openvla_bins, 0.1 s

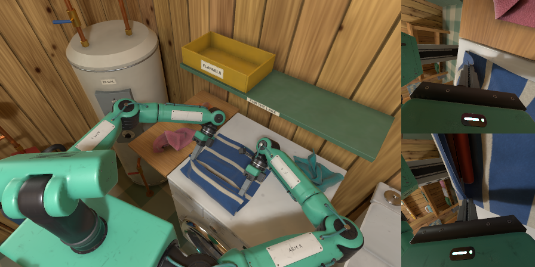R 168 239 925, -46 88 13, 46 11 88, 2. L -31 107 1029, -47 87 15, 46 10 88, 3. Base. Camera 899, -3 -66 -75

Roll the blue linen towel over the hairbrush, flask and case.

128 128 128 128 128 128 66 128 128 128 128 128 128 64 128 128 128
